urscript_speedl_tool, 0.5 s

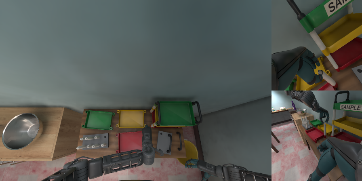R 381 864 -238, -36 78 -50, -71 11 69, 96, tips 15 -12 123, 21 106 124, 4 106 125, -13 107 122. L 88 884 6, 2 100 6, -1 6 -100, 26, tips 15 -26 124, 24 -68 125, 6 -67 125, -10 -40 66. Base. Head 0 69. Camera 1079, 0 93 36, 100 0 0

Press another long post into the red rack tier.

speedl(in_tool([0.000, 0.000, 0.000, 0.00, 0.00, 0.00]), a=5) # right
rq_move(0) # right
set_thumb([0.000, 0.000, 0.000]) # right
set_index([0.000, 0.000, 0.000]) # right
set_middle([0.000, 0.000, 0.000]) # right
set_ring([0.000, 0.000, 0.000]) # right
speedl(in_tool([-0.169, 0.038, -0.073, -0.02, 0.00, 0.00]), a=5) # left
rq_move(185) # left
set_thumb([0.000, 0.000, 0.000]) # left
set_index([0.000, 0.000, 0.000]) # left
set_middle([0.000, 0.000, 0.000]) # left
set_ring([0.000, 0.000, 0.000]) # left
set_base([0.000, 0.000, 0.000])
set_head([0.00, 0.00])
